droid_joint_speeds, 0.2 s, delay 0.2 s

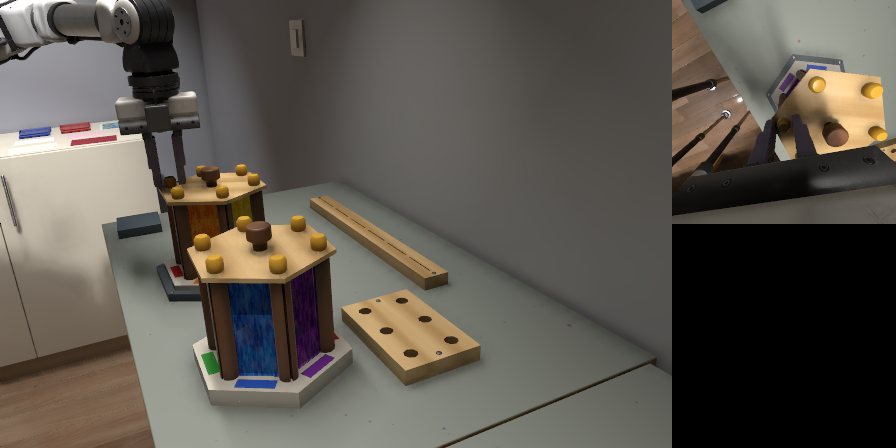R joints -86 102 79 139 75 88 39, 539 77 161, 0 0 -100, 100 -5 0, 24. Torso joints 628. Base. Camera 551 -798 388, 25 90 -35, 96 -29 -5

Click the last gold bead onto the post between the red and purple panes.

[-0.01, 0.00, 0.00, 0.01, 0.00, 0.00, -0.01, 0.73, 0.000, 0.000, 0.000, 0.00]
